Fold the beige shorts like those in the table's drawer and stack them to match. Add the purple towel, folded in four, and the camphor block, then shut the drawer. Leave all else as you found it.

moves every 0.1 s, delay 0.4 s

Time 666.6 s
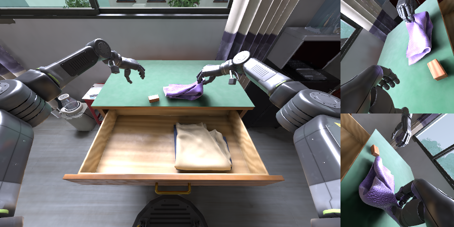C549 R545599391485594530407476528000t516544621i523560626m503559626r488554623l473554609e589556296 L451592389497598522417510445054t515488624i521418625m504418625r487418621l473416609e407548294 E500539

hold
hold
R501504498
R503510498501500501500
R505517499501500502500
R506520499501500503500
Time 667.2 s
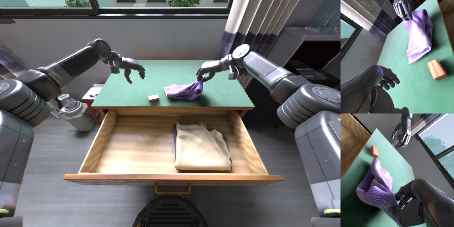C549 R545595391488595529406479528000t516544621i523560626m503559626r488554623l473554609e587553297 L451592389497598522417510446054t515488624i521418625m504418625r487418621l473416609e407548294 E500539

R506521499501500503500
R506521498501500503500
R506518498
R505515498501500502500
R504511499
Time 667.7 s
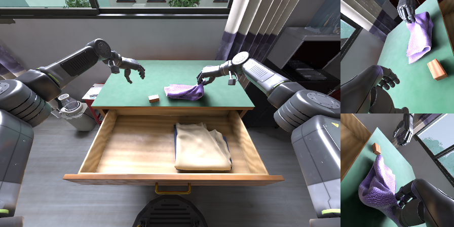C549 R546602391485594530407476528000t516544621i523560626m503559626r488554623l473554609e588557296 L451592389497598522417510446054t515488624i521418625m504418625r487418621l473416609e407548294 E500539

R504508498
R502504498
hold
hold
hold
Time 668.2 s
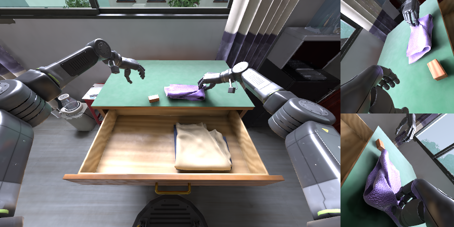C549 R549611391482593532408473528000t516544621i523560626m503559626r488554623l473554609e587563296 L451592389497598522417510446054t515488624i521418625m504418625r487418621l473416609e407548294 E500539

Rt504530482i497477490m502488494r500500499l500501500
Rt502512494i497489495m502497497r500506500l499508501
Rt500489502i500504499m501507499r500510500l499514500
Rt501480503i503508500m501510500r500514500l500514500
Rt500479503i502509500m500510500r500512499l501510499
Rr500507499l501506500
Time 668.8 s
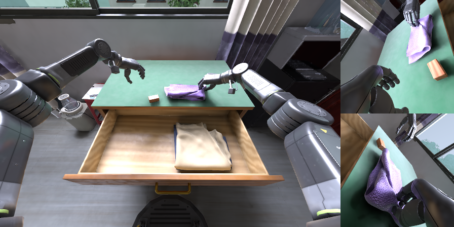C549 R550612391482593532408473528000t514544621i518561625m503559626r487554622l473555609e587564296 L451592389497598522417510446054t515488624i521418625m504418625r487418621l473416609e407549294 E500539

Rt500496500i501502500m500502500
hold
Rt500502500m500499500
hold
hold
